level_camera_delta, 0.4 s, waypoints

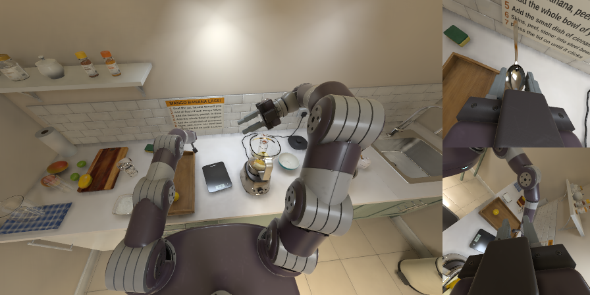R 80 364 412, -87 45 -19, -48 -77 42, 30. L -228 720 702, -24 70 67, 94 -1 35, 42. Base. Head -6 49. Camera 1860, 0 76 65, 100 0 0

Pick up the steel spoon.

R494499499500501499500 L495501499500501500494 E498502
